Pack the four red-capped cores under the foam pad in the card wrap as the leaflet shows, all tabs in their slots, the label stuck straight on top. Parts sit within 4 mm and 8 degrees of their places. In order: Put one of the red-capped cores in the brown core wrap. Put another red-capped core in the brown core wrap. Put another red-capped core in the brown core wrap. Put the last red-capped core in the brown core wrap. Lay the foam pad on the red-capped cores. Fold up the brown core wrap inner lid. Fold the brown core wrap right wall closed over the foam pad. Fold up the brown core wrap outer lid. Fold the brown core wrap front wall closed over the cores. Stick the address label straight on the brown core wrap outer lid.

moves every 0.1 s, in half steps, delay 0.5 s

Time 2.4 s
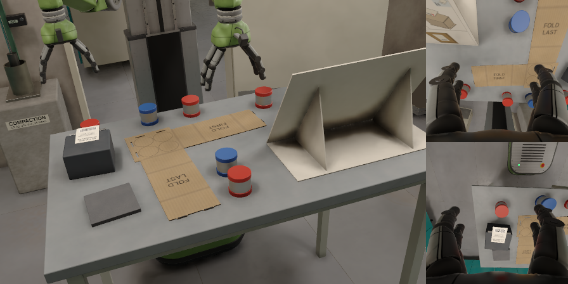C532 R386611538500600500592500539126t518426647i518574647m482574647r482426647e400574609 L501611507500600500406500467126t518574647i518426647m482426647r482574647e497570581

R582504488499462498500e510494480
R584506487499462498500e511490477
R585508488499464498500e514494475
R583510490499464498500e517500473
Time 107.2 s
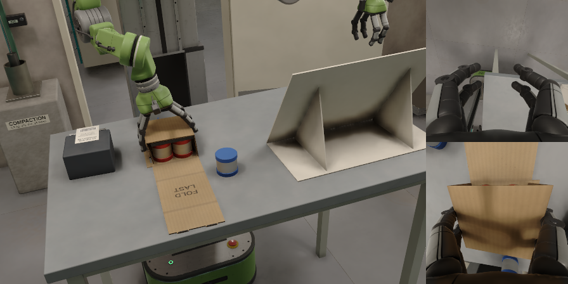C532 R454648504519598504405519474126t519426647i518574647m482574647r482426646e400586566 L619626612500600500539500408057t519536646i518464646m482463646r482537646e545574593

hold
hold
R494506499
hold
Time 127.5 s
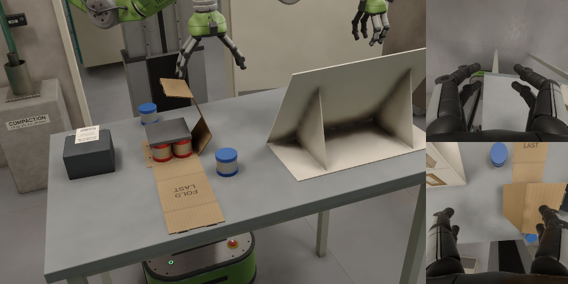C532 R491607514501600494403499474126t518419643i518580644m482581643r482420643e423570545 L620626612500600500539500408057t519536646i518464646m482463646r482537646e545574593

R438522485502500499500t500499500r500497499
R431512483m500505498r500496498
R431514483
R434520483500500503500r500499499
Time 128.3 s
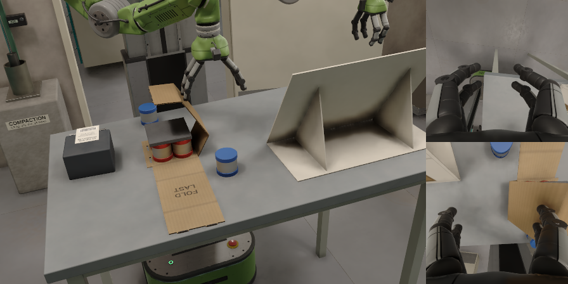C532 R484621512501600500403501474126t518422645i518578645m482578645r482422645e417576547 L619626612500600500539500408057t519536646i518464646m482463646r482537646e545574593

R453550489497500510500
R459556490497500510500
R464556491495500511500
R464542491497500510500
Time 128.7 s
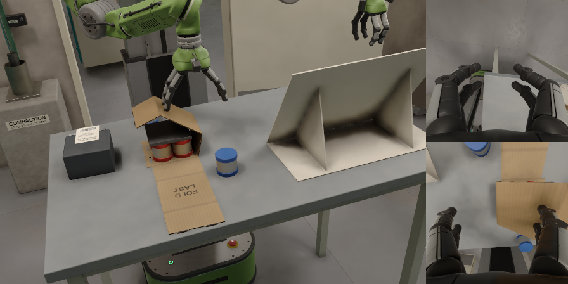C532 R473626509498600500403498474126t518422644i518578645m482578644r482422644e411578550 L620626612500600500539500408057t519536646i518464646m482463646r482537646e545574593

R463526492
R463514492
R465510493500500497500
R473512493502500486500
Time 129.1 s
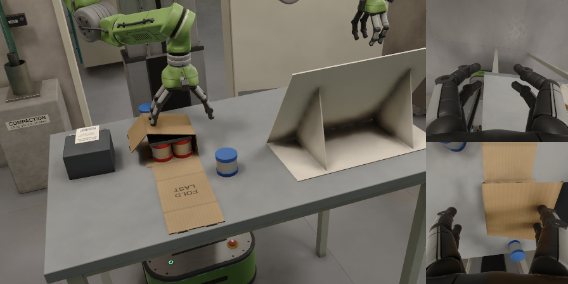C532 R463639506491600498404490474126t518422644i518578645m482579644r482422644e406581553 L619626612500600500539500408057t519536646i518464646m482463646r482537646e545574593

R480518497505500479500
R490514500504500485500
R497504500
R499500498499500498500
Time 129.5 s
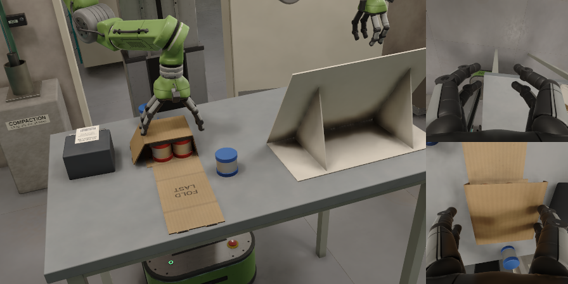C532 R456643505489599497404489474126t518422644i518578644m482579644r482422644e403582556 L620626612500600500539500408057t519536646i518464646m482463646r482537646e545574593

hold
hold
R498504501503500493500t500499499i500501499m500501499r500499499
R498508501504500488500t500496497i500504497m500503497r500496497
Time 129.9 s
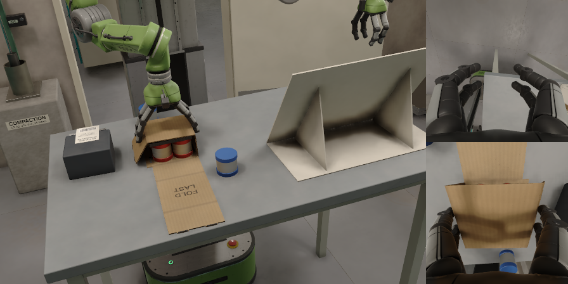C532 R454645504499600500403499474126t518422644i518579644m482579644r482421644e401583560 L619626612500600500539500408057t519536646i518464646m482463646r482537646e545574593

R497510500504500488500m500503498r500496498
R497510500504500488500
R497510500504500485500
R498510501504500485500
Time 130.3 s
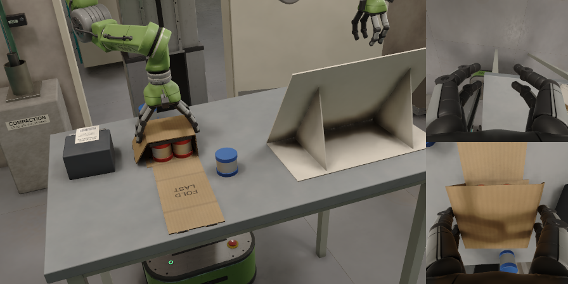C532 R454645504500600500403499474126t518422644i518579644m482579644r482421644e401583560 L620626612500600500539500408057t519536646i518464646m482463646r482537646e545574593

R498510501502500486500
R498510501502500486500
hold
hold
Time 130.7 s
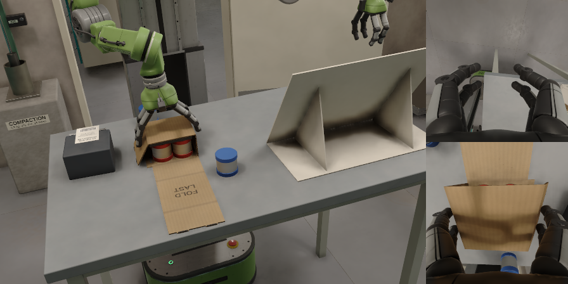C532 R454647504509600503404509474126t518418642i518583641m482583642r482417642e400584562 L619626612500600500539500408057t519536646i518464646m482463646r482537646e545574593

hold
Ri500499501r500501500
Rt500503502i500497502m500497502r500503501
Rt500506504i500494504m500494504r500506503
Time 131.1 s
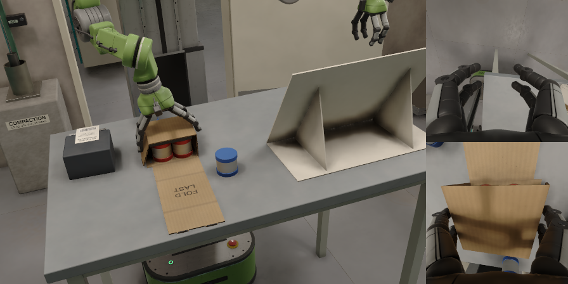C532 R454649504518598505405519474126t518417641i518583641m482583641r482417642e400584565 L620626612500600500539500408057t519536646i518464646m482463646r482537646e545574593

Rt500507505i500492505m500492505r500508505
Rt500506504i500492504m500492504
hold
Rt500505502i500493503m500493503r500506503
Rt500506502i500492504m500492504r500507503
Ri500490504m500490504r500508503
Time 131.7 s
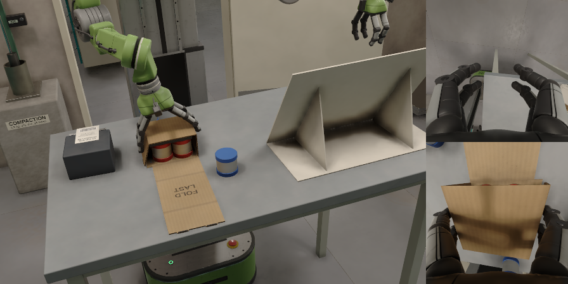C532 R454649504519598505405519474126t518420644i518581643m482581643r482419643e400585565 L620626612500600500539500408057t519536646i518464646m482463646r482537646e545574593

Rt500506502i500489505m500489505r500508503
R500502500i500488505m500488505r500508503
R500500500499500506500t501506502i500487505m500487505r500509503
R500496500499500508500t501507502i500485505m500485505
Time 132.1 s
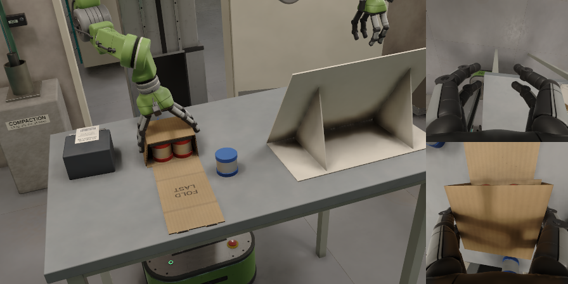C532 R454649504519598505405520474126t518423645i518580644m482580644r482421645e400584565 L619626612500600500539500408057t519536646i518464646m482463646r482537646e545574593

R500496500497500510500i500485506m500484506r500510504
R503496500497500507500i500486505m500486505r500510504
R506498501t500508503
R506500501i500489504r500513505
Rt500510504r500514505
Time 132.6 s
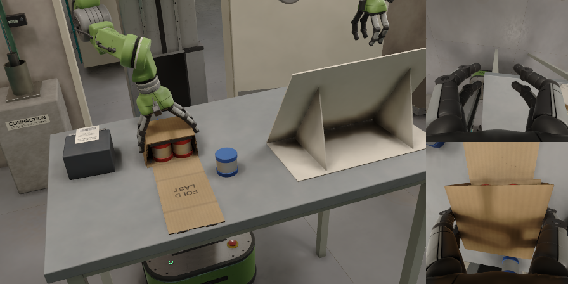C532 R454649504517599504405517474126t518424645i518579644m482579644r482423645e400584565 L619626612500600500539500408057t519536646i518464646m482463646r482537646e545574593

Rt500511504i500490504r500514506
Rt500512504r500515506
R497500500501500502500t500513505r500516506
Rm500490504r500517506
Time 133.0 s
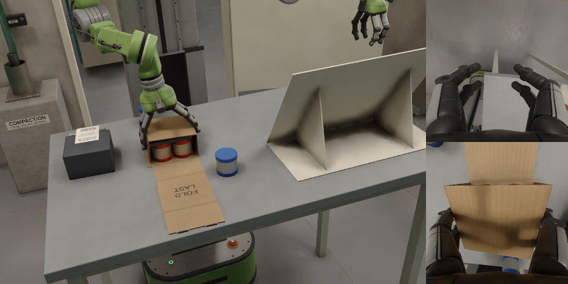C532 R455648505513599503404513474126t519423645i518573646m482573646r482422645e400584564 L620626612500600500539500408057t519536646i518464646m482463646r482537646e545574593

Rt500513505r500517506
Rt500514505m500490504r500518506
Rt500515505r500518506
R497504500500500497500r500519506
Rt500515505r500519506
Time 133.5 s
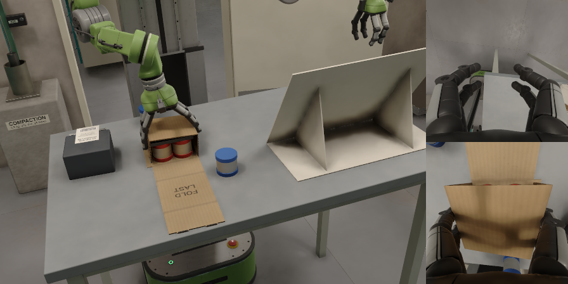C532 R455648505513599503404513474126t519423645i518574646m482573646r482422645e400584563 L619626612500600500539500408057t519536646i518464646m482463646r482537646e545574593

R496506498500500497500t500516505i500488505r500520506
hold
R497504500t500516505m500488505r500520506
Rt500516505i500486505r500520506
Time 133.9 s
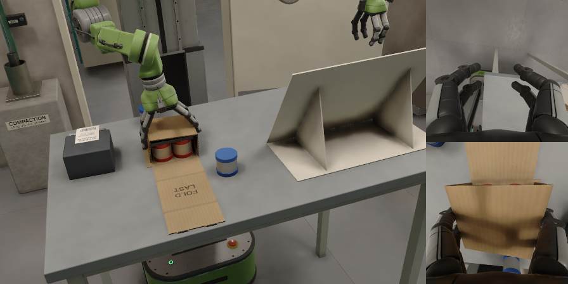C532 R455648505513599503404513474126t519424646i518575646m482575646r482423645e400584563 L619626612500600500539500408057t519536646i518464646m482463646r482537646e545574593

Rt500517505i500485505m500487505r500521506
Ri500484506m500485506
Rr500521507
R500504500i500484506m500484506r500521507
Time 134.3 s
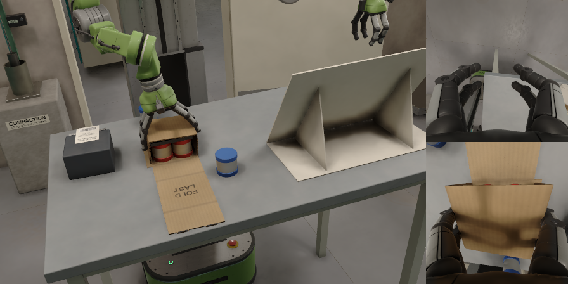C532 R455648505516599504405516474126t518425646i518577646m482576646r482424646e400584564 L619626612500600500539500408057t519536646i518464646m482463646r482537646e545574593

Rt500517506m500483506
R500504500t500518506i500483506r500522507
R500504500m500483506r500523507
Ri500482506m500483506
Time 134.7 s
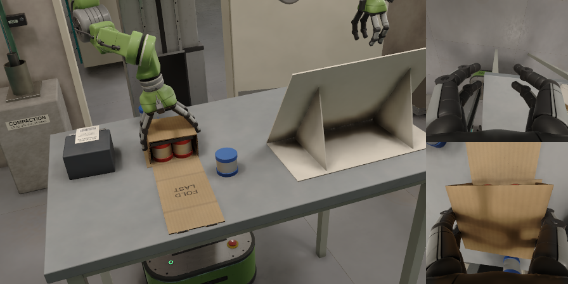C532 R455648505516599504405516474126t518425646i518576646m482577646r482425646e400584564 L619626612500600500539500408057t519536646i518464646m482463646r482537646e545574593

Rm500483506r500524507
Rm500482506
Ri500482506
R497504500501500502500m500482506r500525507
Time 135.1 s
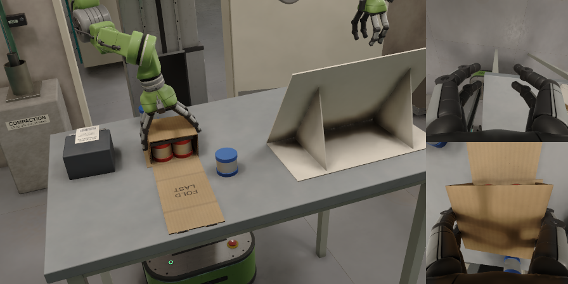C532 R456648505516599504405516474126t518425646i518576646m482576646r482424646e400584564 L619626612500600500539500408057t519536646i518464646m482463646r482537646e545574593

R496504498
R494504499r500526507
Rm500482506
hold
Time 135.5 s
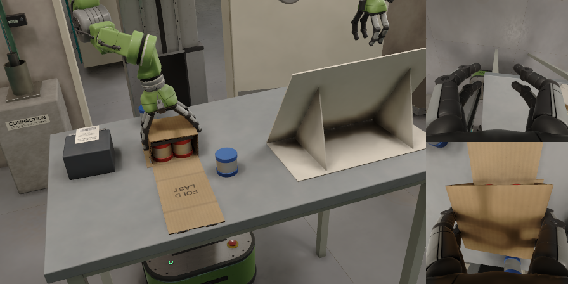C532 R456648505516599504405516474126t518424646i518575646m482575646r482424646e400585564 L619626612500600500539500408057t519536646i518464646m482463646r482537646e545574593

Rr500527507
Ri500482506
hold
R494504499500500500500r500528507
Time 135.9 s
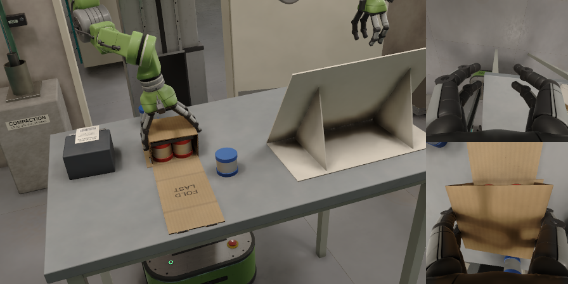C532 R456648505516599504405516474126t518424646i518575646m482575646r482424646e400584564 L619626612500600500539500408057t519536646i518464646m482463646r482537646e545574593

Rt500519506
hold
R497504500m500481506
Rr500529506
Ri500481507r500529507
hold
R497504500r500529507
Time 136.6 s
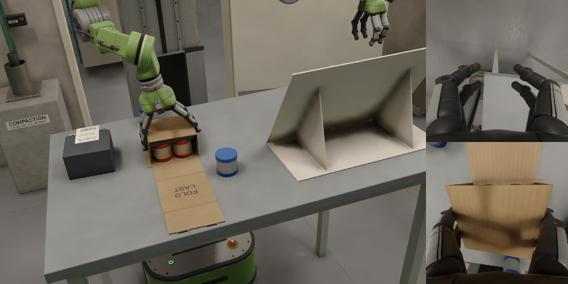C532 R455648505517599504405517474126t518424646i518575646m482575646r482424646e400584564 L619626612500600500539500408057t519536646i518464646m482463646r482537646e545574593

R497506500502500499500
R496508498502500496500t500520506i500479507
R496508498502500496500i500478507r500530507
R496510498503500493500
Ri500478507
R497510500502500496500
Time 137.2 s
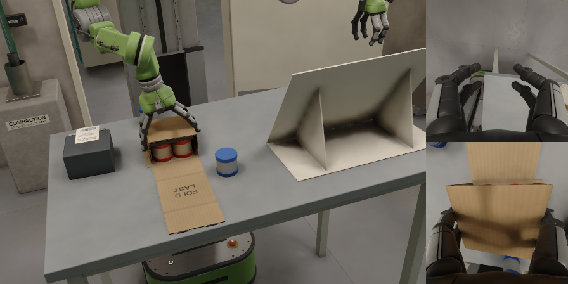C532 R455648505518598504405518474126t518424646i518576646m482574646r482425646e400584565 L619626612500600500539500408057t519536646i518464646m482463646r482537646e545574593

Ri500478507m500481507
Rr500531508
hold
R497508500503500498500
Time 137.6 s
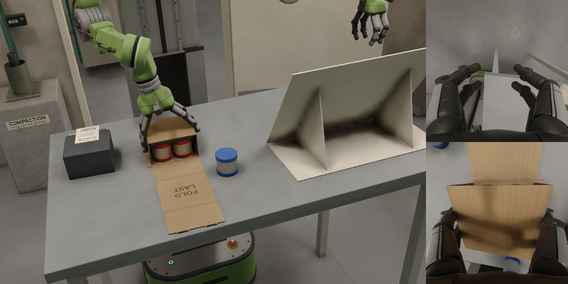C532 R455649504521598504406521475126t518424646i518575646m482574646r482425646e400585566 L620626612500600500539500408057t519536646i518464646m482463646r482537646e545574593

R497506500503500500500i500478507m500479507
R497504500501500502500
Ri500477507r500532508
Rm500478507r500533508
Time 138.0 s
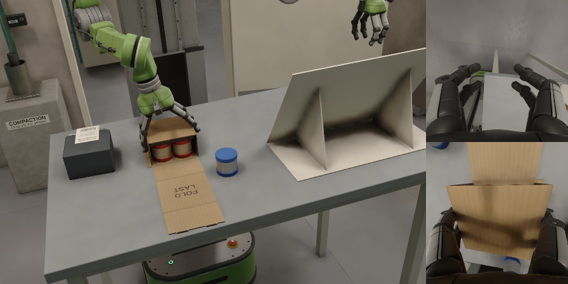C532 R455649504520598504406521474126t518424646i518575646m482576646r482425646e400585566 L619626612500600500539500408057t519536646i518464646m482463646r482537646e545574593

hold
hold
Rt500489494i500510496m500509496r500491496
Rt500482490i500516492m500515493r500485493
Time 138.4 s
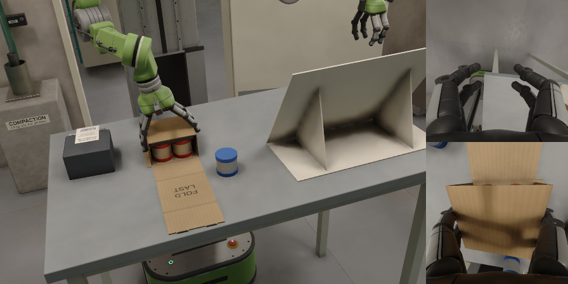C532 R455649504519598505405520475126t518424646i518575646m482575646r482425646e400585565 L619626612500600500539500408057t519536646i518464646m482463646r482537646e545574593

Rt500480488i500520489m500518490r500482490
Rt500489493i500515491m500513492
Rt500504502i500499500m500499500r500502500
Rt500510506i500491505m500493504r500508504
Rt500510506i500491505m500491505r500509505
Rt500506504i500494503r500505503
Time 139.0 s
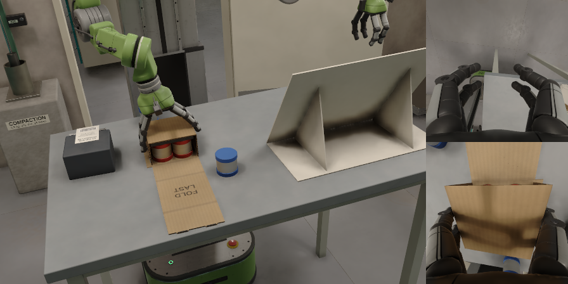C532 R455649504519598505405520475126t518417642i518581644m482581644r482418644e400585565 L619626612500600500539500408057t519536646i518464646m482463646r482537646e545574593

Rt500503502i500497502r500503502
hold
hold
R494484499
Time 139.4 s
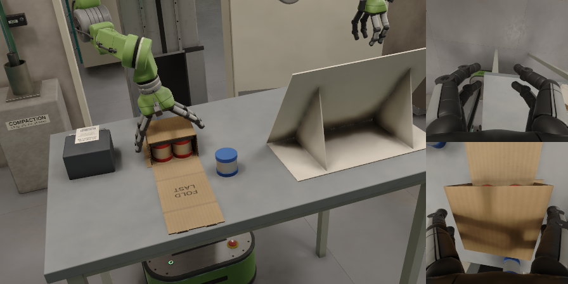C532 R455649504519598505405520475126t518413640i518587640m482587640r482413640e400585565 L620626612500600500539500408057t519536646i518464646m482463646r482537646e545574593

R492470499
R492458499498500504500
R496456501497500510500
R501454502497500517500
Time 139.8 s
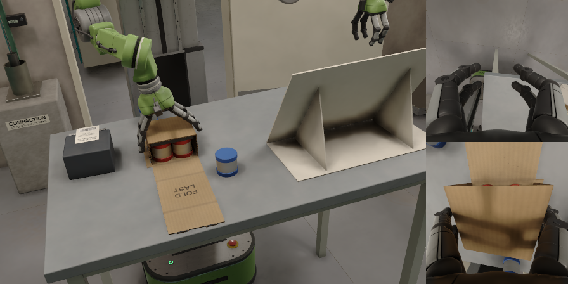C532 R455649504519598505405520475126t518417643i518583643m482583642r482417643e400585565 L619626612500600500539500408057t519536646i518464646m482463646r482537646e545574593

R506458501497500520500
R504474499498500514500
hold
hold
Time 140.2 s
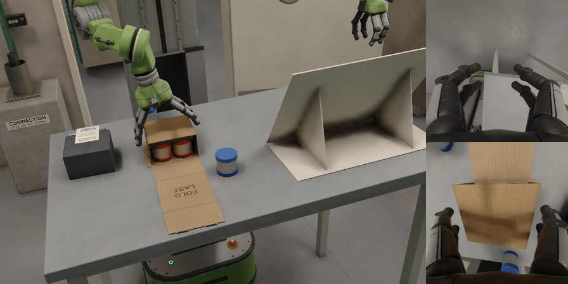C532 R454642504516599503405517474126t518417643i518583643m482583642r482417643e399583565 L619626612500600500539500408057t519536646i518464646m482463646r482537646e545574593

hold
R500500493501514502500t500509504i500491504m500491504r500509504
R503500483504530502500
R505500477507538503500
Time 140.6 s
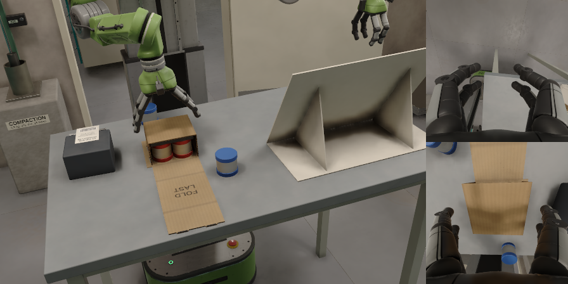C532 R454636504507600502404507474126t518417643i518583643m482583642r482417643e400581562 L620626612500600500539500408057t519536646i518464646m482463646r482537646e545574593

R505500477507538503500r500503501
R505498477505536504500
R504500478505536504500
R504500478505538504500
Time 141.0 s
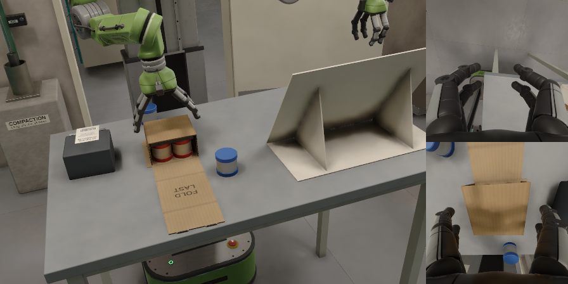C532 R455636503506600502401506484126t518423646i518577645m482577645r482423645e402581560 L619626612500600500539500408057t519536646i518464646m482463646r482537646e545574593

R502500479505538504500
R503498480503536505500
R505500479503536505500
R504500478503536505500
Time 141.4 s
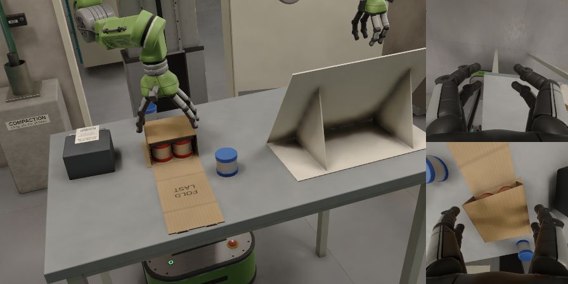C532 R456636498504600506401504511126t518426647i518574647m482574646r482426647e406582555 L620626612500600500539500408057t519536646i518464646m482463646r482537646e545574593

R504500478505538504500
R504498478503538505500
R504500478503536505500
R505500479503536505500
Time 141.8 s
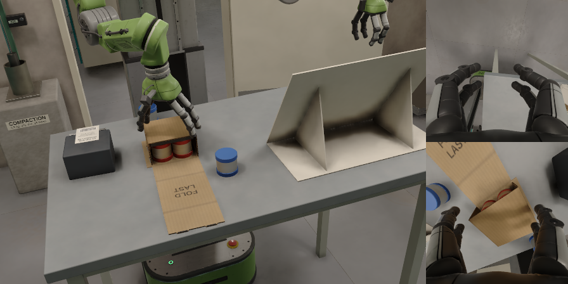C532 R457636494503600508407500538126t518426647i518574647m482574646r482426647e410583550 L619626612500600500539500408057t519536646i518464646m482463646r482537646e545574593

R505500479503536505500
R504500478503536505500
R502500479503536505500
R505500479502538506500
